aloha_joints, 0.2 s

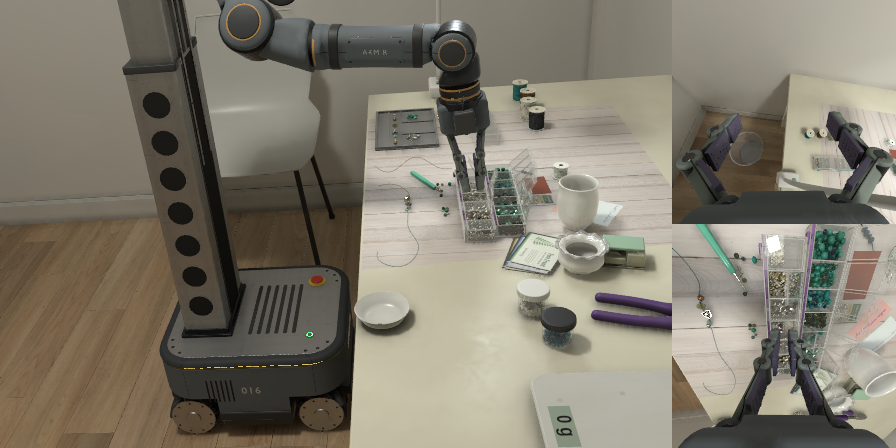R joints 14 29 72 29 -82 -98, 509 -427 58, 12 0 -99, 99 -1 12, 10. L joints 7 0 128 0 -79 -170, 575 215 351, 83 0 -56, 10 -98 15, 106. Torso joints 791. Camera 397 -1546 624, -9 86 -49, 99 6 -9
[0.118, -0.005, 2.242, -0.002, -1.377, -2.965, 1.00, 0.252, 0.512, 1.258, 0.509, -1.426, -1.714, 0.10, 0.791]

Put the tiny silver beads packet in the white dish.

[0.118, -0.006, 2.242, -0.002, -1.377, -2.966, 1.00, 0.266, 0.489, 1.202, 0.485, -1.389, -1.707, 0.10, 0.791]
